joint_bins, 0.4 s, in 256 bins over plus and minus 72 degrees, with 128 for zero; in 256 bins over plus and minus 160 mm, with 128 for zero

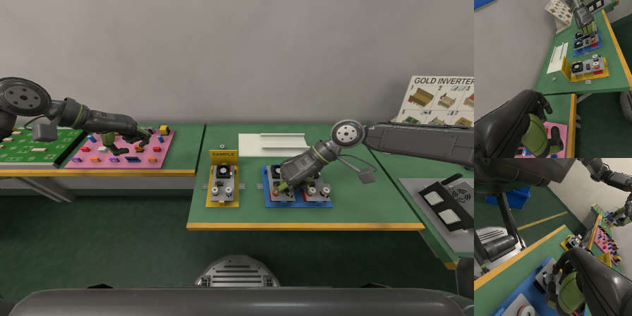R joints 106 60 -119 118 125 -53 -67, 341 -168 48, 0 -1 -100, -28 96 -1, 6, tips 17 31 107, 18 61 108, 7 44 65, -10 41 58, -21 40 52. L joints 81 79 -69 110 108 -68 -26, 420 303 149, 0 0 -100, -57 82 0, 15, tips 17 -26 106, 17 -68 108, 6 -44 74, -10 -40 66, -21 -39 60. Torso joints 335. Base. Head 0 50. Camera 98 1 496, 64 0 -77, 0 -100 0

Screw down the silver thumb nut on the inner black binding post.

145 139 108 150 78 156 215 0 128 128 128 128 128 128 128 129 128 127 129 127 128 128 128 128 128 128 128 128 128 128 40 128 128 128 128 128 128 128 128 128 128 128 128 128 128 128 128 128 128 128 128 128
